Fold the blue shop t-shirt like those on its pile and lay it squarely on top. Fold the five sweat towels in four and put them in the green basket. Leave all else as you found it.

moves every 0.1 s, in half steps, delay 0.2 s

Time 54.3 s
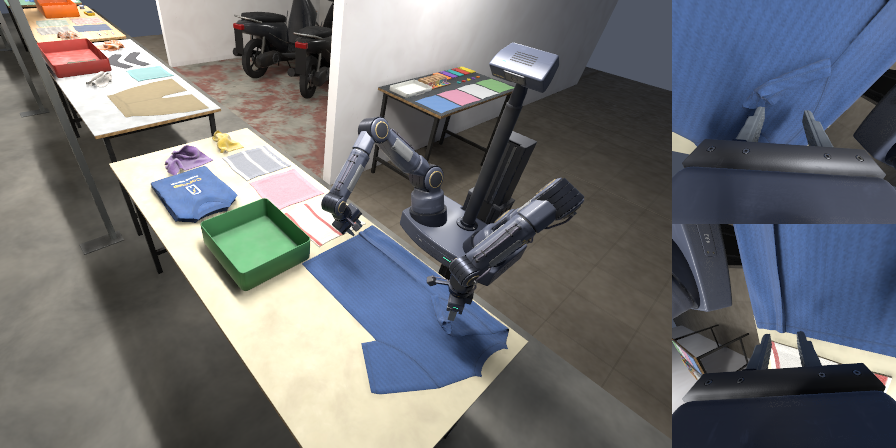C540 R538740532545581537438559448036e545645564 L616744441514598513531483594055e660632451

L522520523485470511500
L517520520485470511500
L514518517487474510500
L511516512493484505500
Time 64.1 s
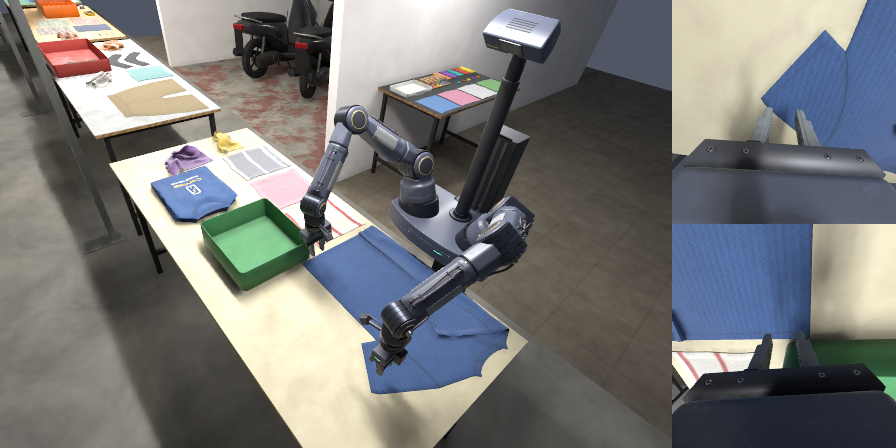C540 R499741497508600506423510436033e522628542 L550741383501600501570499571032e611646416

hold
R502498501
hold
hold
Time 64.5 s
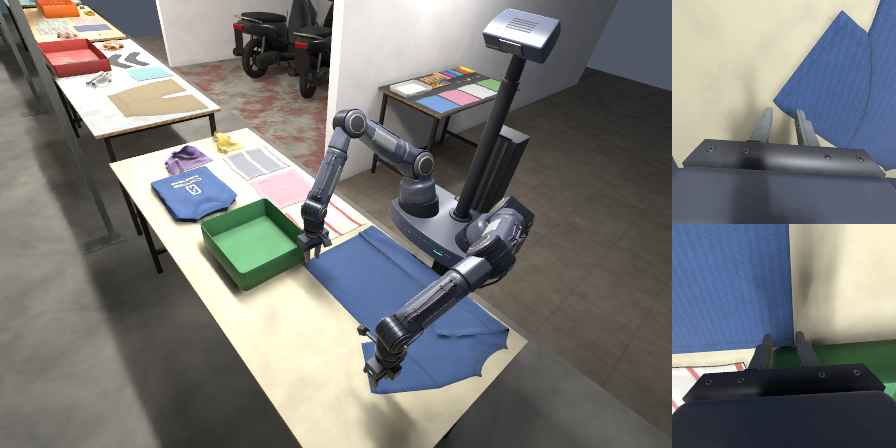C540 R495746493500600500423500436033e521629540 L548746378500600500577499564032e609654415

hold
R502506501 L503506503
R502512504 L503512503
R502518504 L502518501
R502520504 L503518500
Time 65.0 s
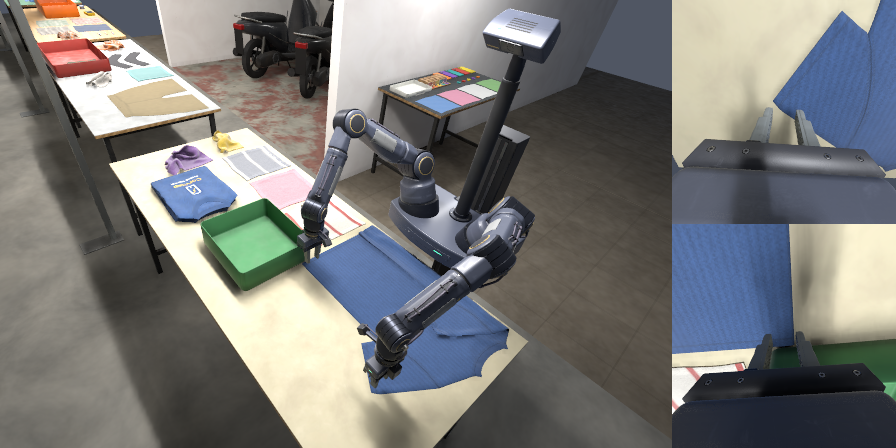C540 R495746493500600500423500436033e521630540 L548746378500600500577500564032e609654415

R502522501 L503520500
R502520504 L502522501500500500503
R500520503 L502522501
R502520504 L503518503
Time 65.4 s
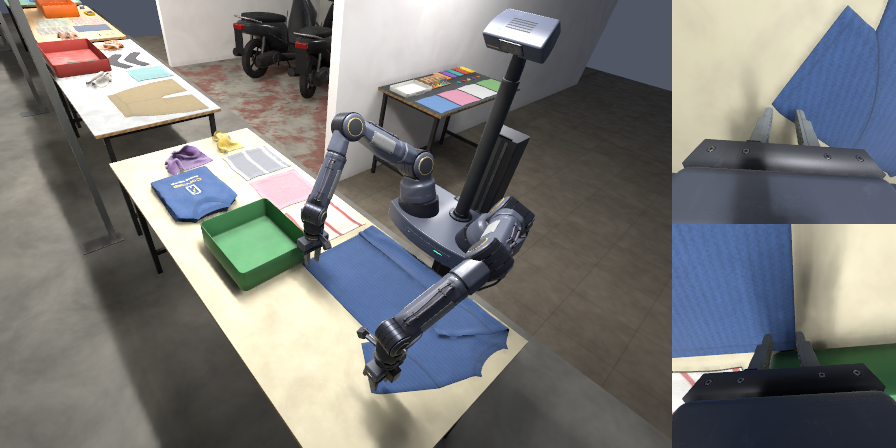C540 R495751494500600500423500436033e520632539 L548750378500600500577500564032e608656415

R503518503 L502516501
R502514501 L502514501
R500512500 L502512501
R502510501 L502508501
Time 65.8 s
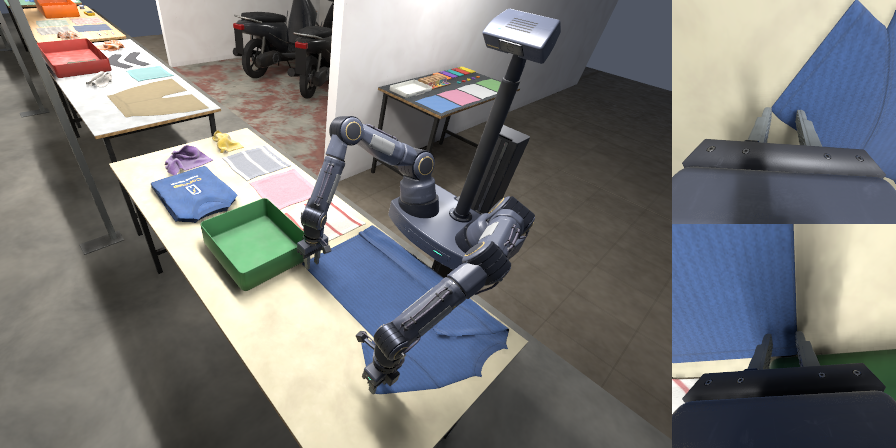C540 R495755494500600500423500436033e519635538 L548755378500600500577500564035e607659414

R502508501 L502508501
R502504501 L502506501
R502504501 L503504503499500502497
R502506501 L503504503500500500496
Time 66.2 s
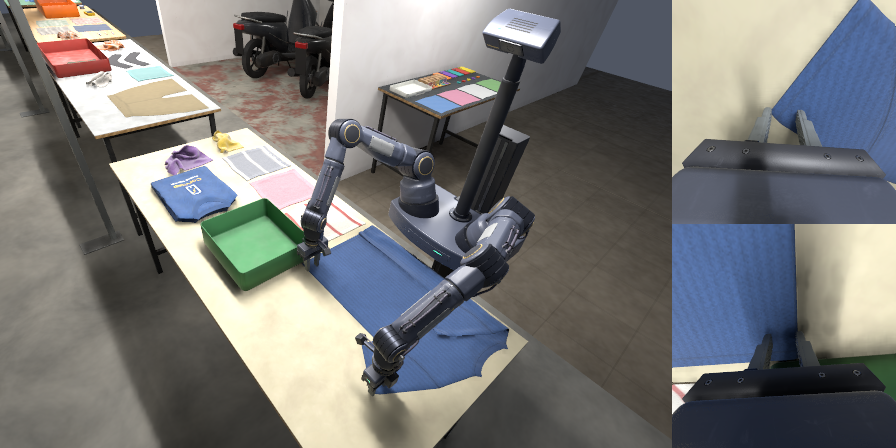C540 R495757494500600500423500436033e518637537 L548757378500600500577500564035e607661414

L502504501500500500509
L502504501
hold
hold
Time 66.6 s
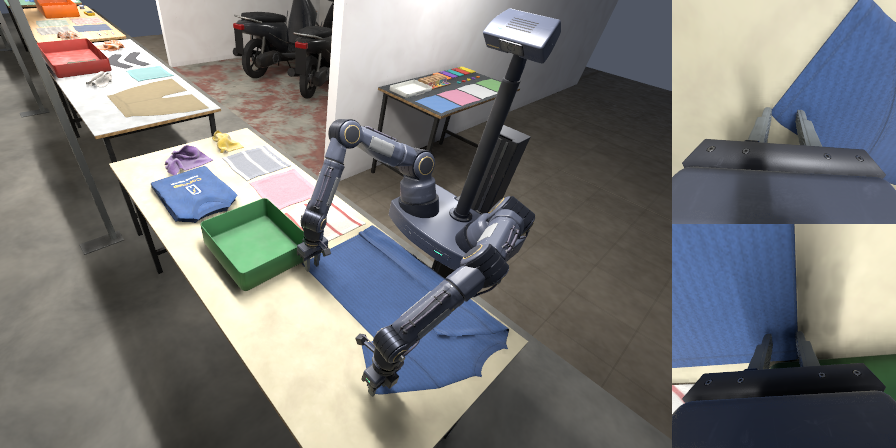C540 R495758494500600500423500436033e518637537 L548758378500600500577500564032e607662414

hold
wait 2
R502506501500500500496 L503504503500500500496
hold
L503504503500500500496
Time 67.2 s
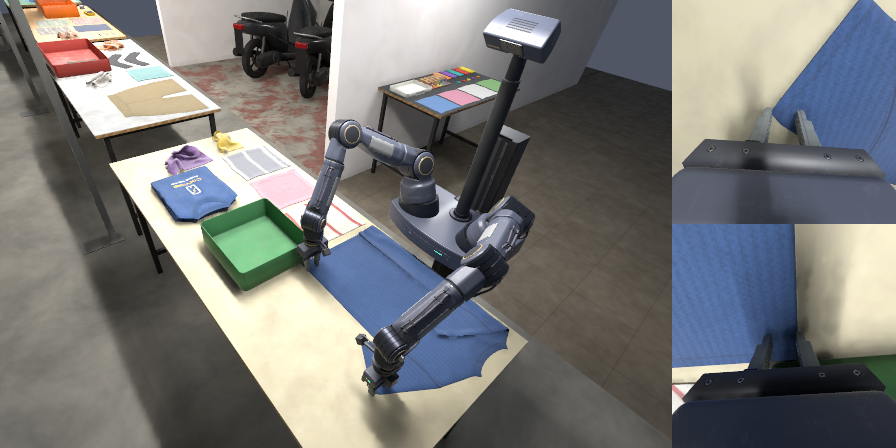C540 R495758494500600500423500436033e518637537 L548758378500600500577500564034e607662414

hold
hold
hold
R502506501499500502496 L502504501500500500495
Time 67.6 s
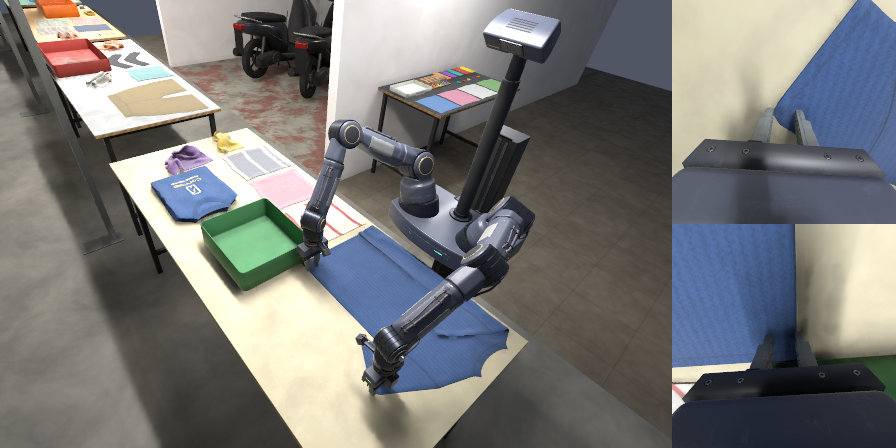C540 R495758494500600500423501436030e518637537 L548758378500600500577500564030e607661414

hold
hold
hold
R502506501500500500495 L502504501500500500497
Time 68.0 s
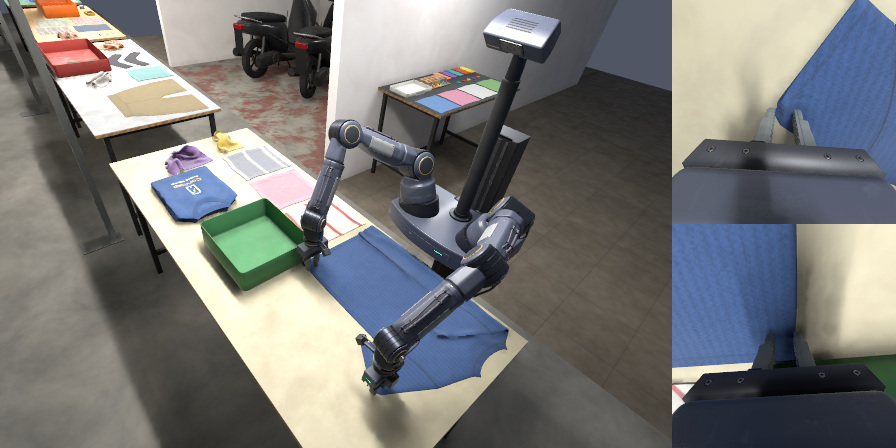C540 R495758494500600500423500436026e518637537 L548758378500600500577500564026e607662414

hold
hold
hold
R500506500499498502496 L500504503500500500495
hold
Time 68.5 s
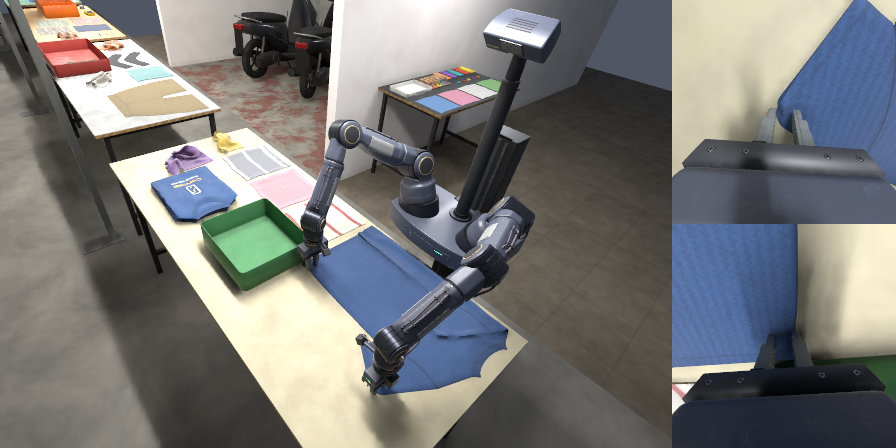C540 R495758494501600500423501436022e518637537 L548758378500600500577500564023e607662414

R502506501
hold
R502506501500500500495 L502506501500500500496
hold
